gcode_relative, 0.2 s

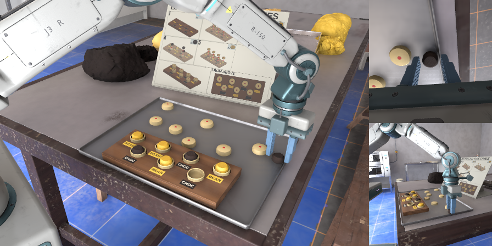R 665 -198 27, 0 0 -100, 19 -98 0, 36. Base. Camera 107 -513 477, 55 65 -52, 76 -65 0

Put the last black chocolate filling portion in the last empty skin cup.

G91 G1 X0.1 Y-0.1 Z-0.4 A0.0 B0.0 C0.0 S31.9
